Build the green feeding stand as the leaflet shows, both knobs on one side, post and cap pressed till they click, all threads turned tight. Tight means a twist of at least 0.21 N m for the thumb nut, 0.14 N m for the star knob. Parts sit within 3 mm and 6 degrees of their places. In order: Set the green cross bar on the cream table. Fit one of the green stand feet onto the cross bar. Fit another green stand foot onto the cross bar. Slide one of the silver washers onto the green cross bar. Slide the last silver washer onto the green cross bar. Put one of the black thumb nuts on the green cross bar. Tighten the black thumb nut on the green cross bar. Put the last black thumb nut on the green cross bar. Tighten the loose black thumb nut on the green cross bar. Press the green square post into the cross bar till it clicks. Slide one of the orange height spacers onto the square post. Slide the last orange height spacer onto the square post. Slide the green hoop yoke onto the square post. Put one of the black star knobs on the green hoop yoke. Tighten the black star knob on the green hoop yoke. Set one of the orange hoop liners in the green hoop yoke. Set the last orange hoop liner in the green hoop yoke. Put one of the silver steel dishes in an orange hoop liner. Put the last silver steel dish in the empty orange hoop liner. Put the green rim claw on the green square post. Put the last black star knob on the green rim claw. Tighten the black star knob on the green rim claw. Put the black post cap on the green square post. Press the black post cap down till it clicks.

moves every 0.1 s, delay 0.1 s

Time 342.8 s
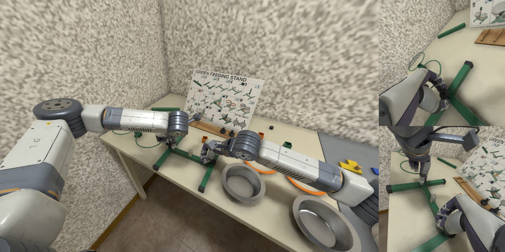C538 R511614335467594492473499596000t515540624i524550625m506548623r490541561l479540555e607579277 L473612357499600500561500421024t515475624i524436626m506437625r490459566l478461560e407551323 E514539

L500500501500502501500i499500500m500505500
L500500501500514501500i499502499m500500499
L501501500499535500500t501495500i499504499m500501499r500500499e473495486
L501501500499549499500t500491499i499506499m500502499r500500497l501500497
L501500500499553499500m500504499
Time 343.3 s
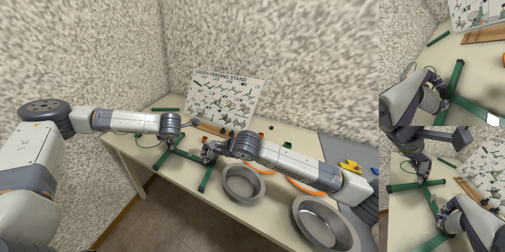C538 R511614335467594492474499596000t515540624i524550625m506548623r490541561l479540555e607579277 L473613357499600500521500402022t516474624i524437626m506438625r490459565l479461559e397550318 E514539

L501501500499553499500t499492498i499506498m500505498r500500497e460500471
L501501500499550499500t499491498i499507498r500500497l501500498e470496475
L500501500499546499500i499507498l501500498e478494480
L500500500500540499500m500505498r500500497l500500498
L500500500500537499500l500500498
